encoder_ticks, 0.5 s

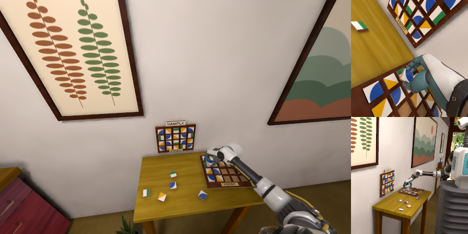R joints -2 50 94 55 -53 -8, 442 -478 65, 1 0 -100, 99 16 1, 33, tips 15 23 124, 23 71 125, 7 71 125, -10 43 56, -22 42 50. Torso joints 454. Base. Camera 72 -45 730, 77 -37 -52, -43 -90 0
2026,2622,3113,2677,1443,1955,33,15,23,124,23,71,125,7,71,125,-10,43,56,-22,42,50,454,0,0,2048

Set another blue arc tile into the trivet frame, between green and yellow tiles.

1937,2719,3037,2623,1569,2214,18,16,38,121,23,63,124,6,63,123,-10,42,56,-21,41,51,454,0,0,2048
